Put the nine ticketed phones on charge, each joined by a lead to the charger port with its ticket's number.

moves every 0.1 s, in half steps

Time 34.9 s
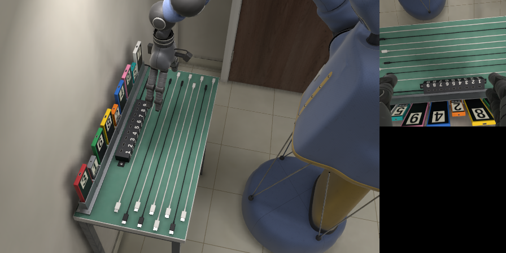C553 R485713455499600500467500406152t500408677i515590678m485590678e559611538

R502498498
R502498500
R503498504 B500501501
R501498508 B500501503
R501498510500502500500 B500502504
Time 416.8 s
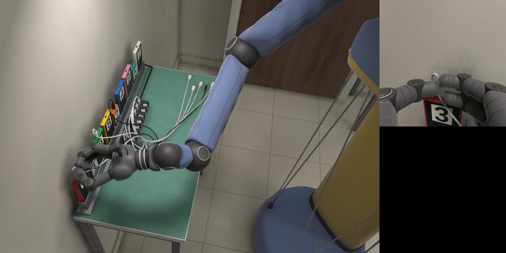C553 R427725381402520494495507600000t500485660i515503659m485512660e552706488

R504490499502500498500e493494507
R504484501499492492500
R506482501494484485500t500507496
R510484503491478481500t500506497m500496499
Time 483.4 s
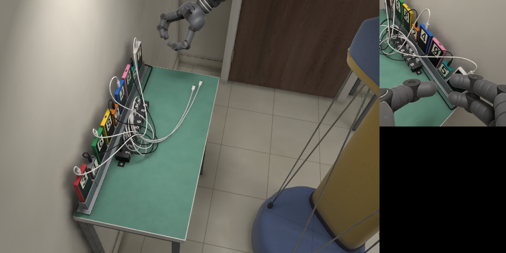C553 R486719514432567471440470574018t500479658i515520660m485520660e563563585

R576588476541452460500e485498492
R576592476541452460500t500502500i500498500m500498500
R570588477539458461500t500502499i500499499m500499499
R560578480535464461500t500501500i500498500m500499500
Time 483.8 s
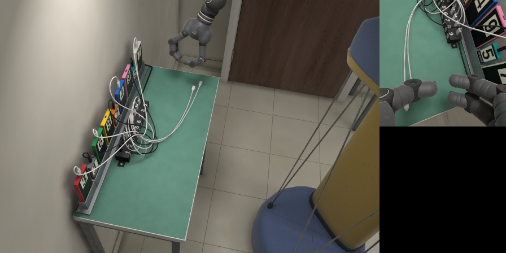C553 R501739509461589476413473542015t500481658i515518660m485518659e560567584

R551566485533470461500t500501500i500499500m500499500
R539552493530480464500t500503499i500497499m500497499
R532544496526488466500t500500501i500499500m500499500
R526540499524490471500t500499501i500500501
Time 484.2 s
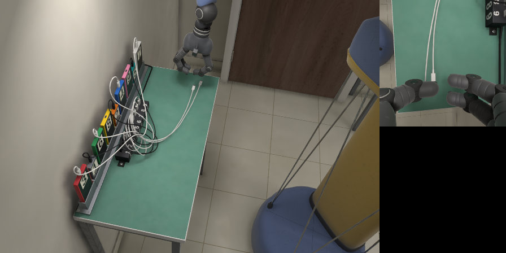C553 R509751508486598489404489526012t500482658i515517660m485517659e561588587

R524538499523492473500i500501501m500501501e522660501
R518528500517494480500
R516518500512496484500
R506506497
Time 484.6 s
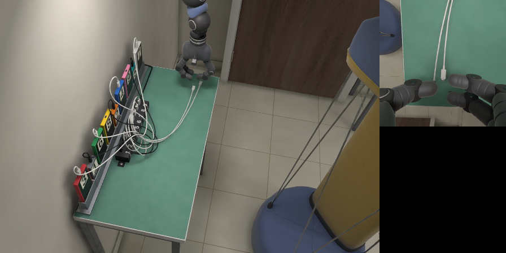C553 R513756508499600498402500520014t500481659i515517660m485517660e564612586

hold
R500498498504500499500
R500496500502500500500
R502498500
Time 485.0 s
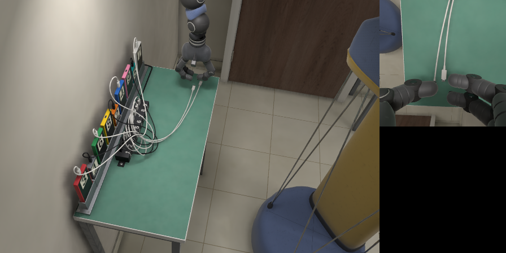C553 R512756508500600500402500520014t500481659i515517660m485517660e565616586

R502504498
R501514494500500498500
R499526492
R499536490501500496500
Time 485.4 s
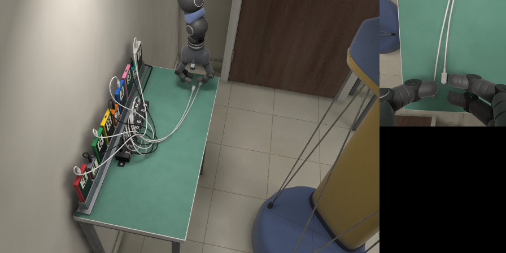C553 R512760507501600499402501520014t500481659i515517660m485517660e565620585

R496542488
R496542488499498496500
R499538492
R501528496
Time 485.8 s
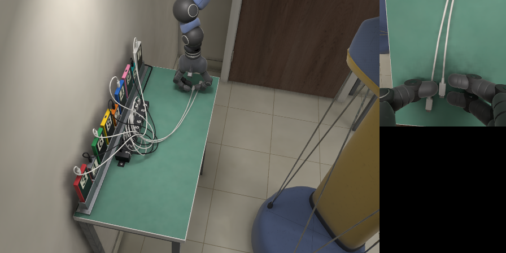C553 R511770505504600499402504520014t500481659i515517660m485517660e566632582

R504520499
R502516500
hold
R502502498
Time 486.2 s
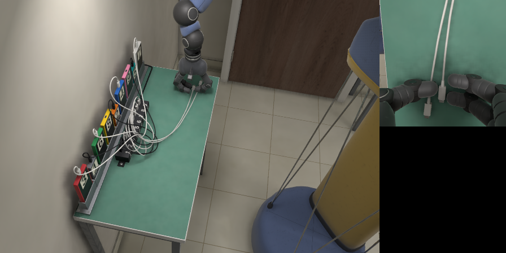C553 R511772505504600500402504519014t500481658i515517660m485517660e567635581

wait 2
R502498498
R502494498
R501494496i500501500
R503496494t500501500
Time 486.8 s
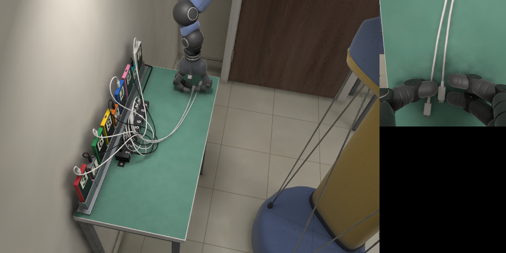C553 R511772505504600500402504519014t500481659i515518660m485517660e567635581

R503500496
R504502497
hold
R502502500
hold
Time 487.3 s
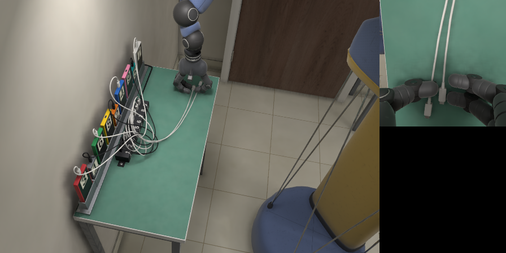C553 R511772505504600500402504519014t500482658i515518660m485517660e567636581

Rt500499501i500500501
Rt500503501i500496501m500496501
Rt500504500i500495500m500495500
Rt500499500i500495500m500495500
Rt500498500i500495500m500495500
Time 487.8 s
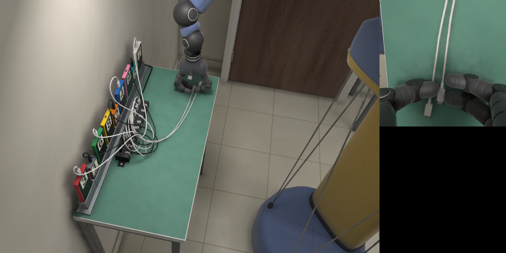C553 R511772505504600500402504519008t500483658i515513660m485513660e567636581

Ri500495500m500495500
Ri500495500m500495500
Ri500495500m500501500
Ri500495500
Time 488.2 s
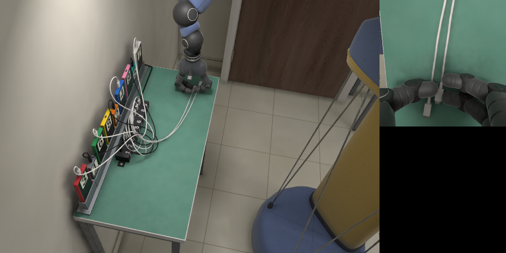C553 R511772505504600500402504519005t500482658i515508660m485509660e567636581

Ri500495500
Rt500502501i500500499m500499500
Rt500504500i500499499m500496500
Rm500496499
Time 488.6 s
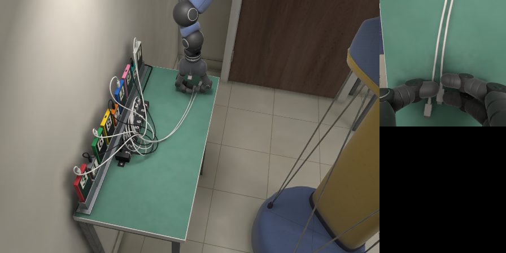C553 R511772505504600500402504519003t500483658i515506660m485511660e567636581

hold
Rt500503499
R504500499
R504492499
R504484499
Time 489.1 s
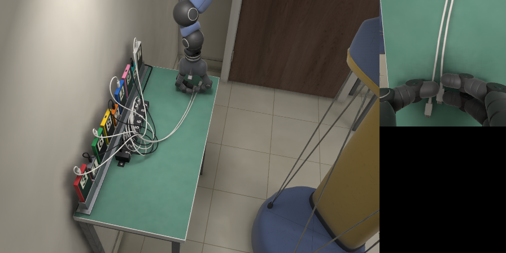C553 R511772505504600500402504519003t500483658i515506660m485511660e567636581

R502478500
R502474498t500504498i500497498m500495498
R502470498t500505498
R502470498m500494498
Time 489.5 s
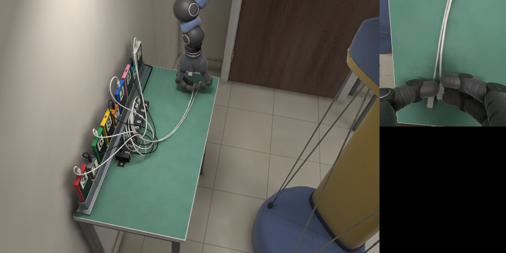C553 R511767505504600500402504519002t500483658i515505659m485510660e566632582

R502476500t500506497i500496498
R502484500m500493497
R502490500
hold
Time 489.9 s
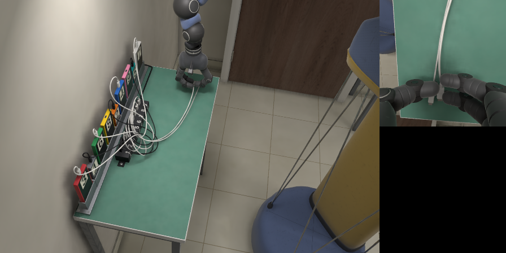C553 R511764505504600500402504519002t500483659i515505659m485510661e565629583

hold
hold
R503478494
R501460492500500502500
R491448493495504511500
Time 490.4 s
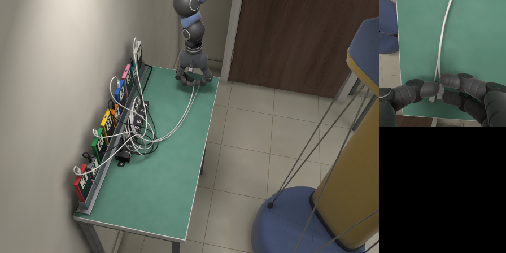C553 R511760504503600500402503520002t500483659i515505659m485510661e565627583

R485448496486506520500
R481446496481508525500
R479448495479508527500
R477454493480510529500
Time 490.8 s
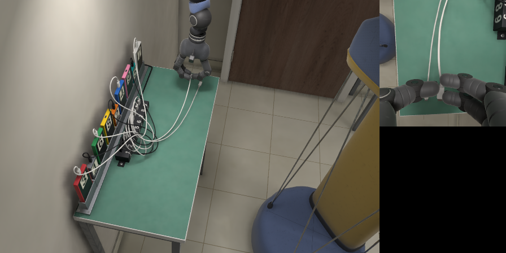C553 R507750503488599490404490525002t500483659i515505659m485510661e563601587

R477458495480510529500
R477458497478510529500e491394493
R459438493472522534500e501406496
R436412486463536539500e505416495
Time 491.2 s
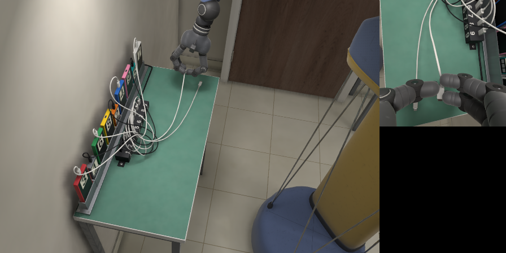C553 R502743502471594480408479533002t500483659i515505659m485510661e560578585

R423398484457544540500
R423398480457546540500
R420404478457548540500
R422412476459548540500
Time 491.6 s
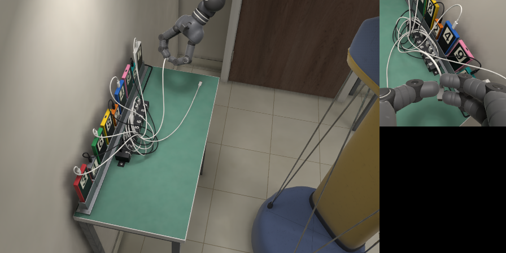C553 R485723498440574471431470566002t500483659i515504659m485510661e561570585

R432442475463544537500
R444478473466542535500
R450500474470538530500
R456506475473536528500
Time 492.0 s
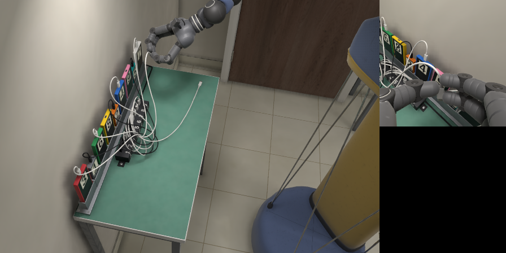C553 R470713493415548478465479591002t500483659i515504659m485510661e564593588

R461504477477534525500
R463504477477534525500e526676482
R459508481479532523500e531676472
R458520489483532522500e529676458
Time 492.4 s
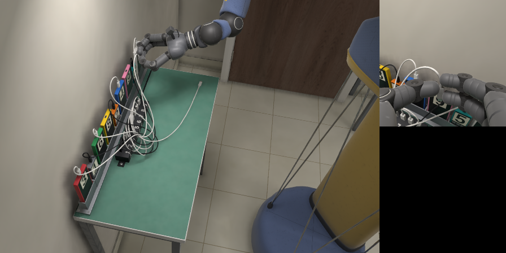C553 R461714489406532492489491599002t500483659i515504659m485510661e568626585

R457524496486532520500
R462530499492528515500
R466528504495522511500
R478520505497516508500
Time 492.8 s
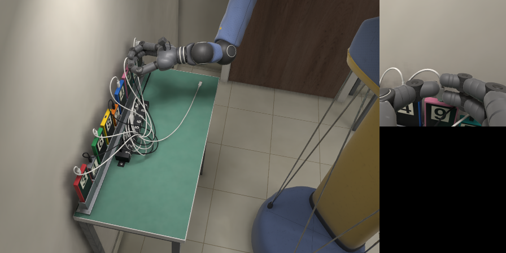C553 R452720489403522508507498600002t500483659i515504659m485510661e571653575

R488510504499510504500
hold
R500498500500502502500
hold
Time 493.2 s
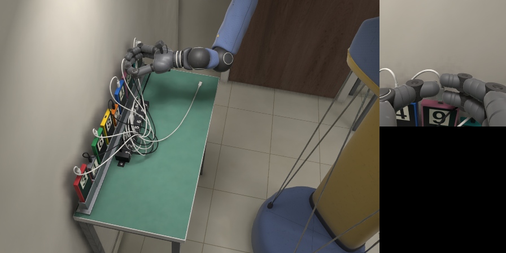C553 R450722490403520512512499599002t500483659i515504659m485510661e572659572

hold
hold
R504504501494498503500
R505510505487498506500
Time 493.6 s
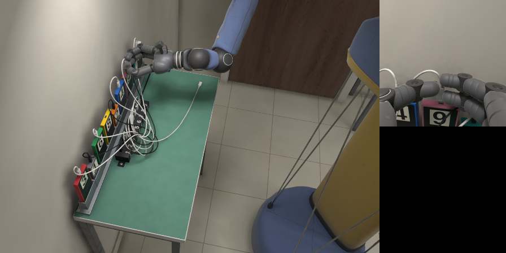C553 R450722490403519511512500599002t500483659i515504659m485510661e572659572

R503510506485498506500
R501506504487500506500
R500502502492500503500
hold
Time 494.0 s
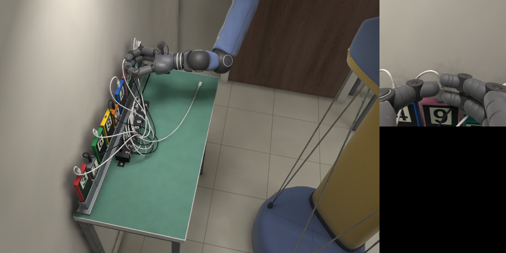C553 R450724491402517509511510599002t500483659i515504659m485510661e573660572

hold
hold
hold
hold
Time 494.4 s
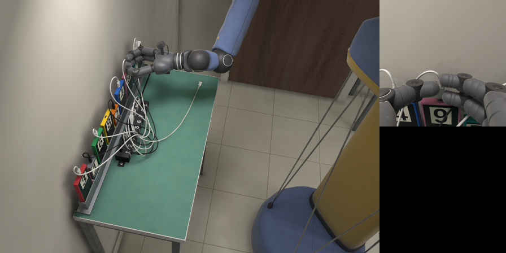C553 R450724491402517509511510599001t500483659i515504659m485510661e573660572

hold
hold
hold
hold
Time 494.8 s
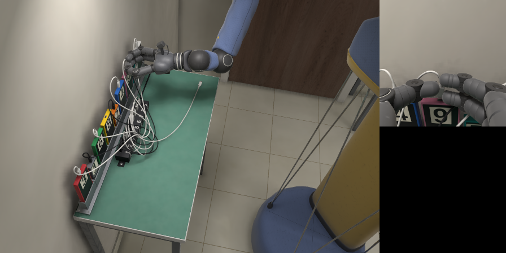C553 R450724491402517509511510599001t500483659i515504659m485510661e573660572

hold
hold
R502494498497512490500
R501492496496522482500
R499492494495516478500
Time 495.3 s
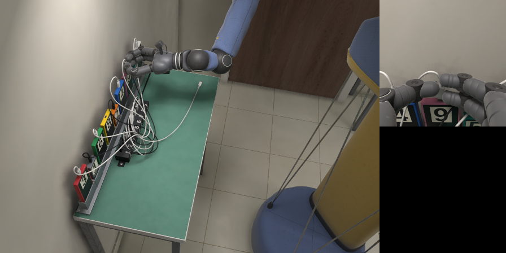C553 R450724491404523516519511598001t500483659i515504659m485510661e573662570

R500492498497506480500
hold
R504496501499500496500
hold
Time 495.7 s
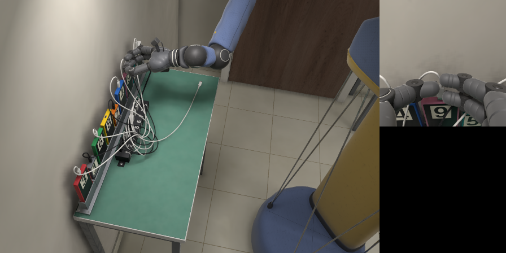C553 R449724491407532518522510597001t500483659i515504659m485510661e572659572

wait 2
R502496498
hold
R500498498
R499500496
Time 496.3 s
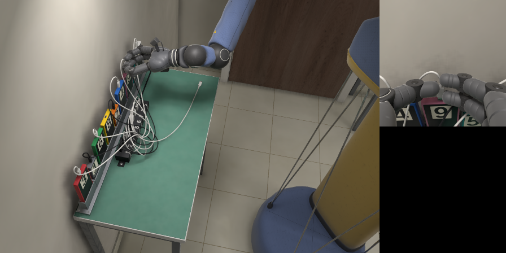C553 R449724491407532518522510597001t500483659i515504659m485510661e571659572

R501502496
R502502498
R500500500502500500500
R500500500506500497500
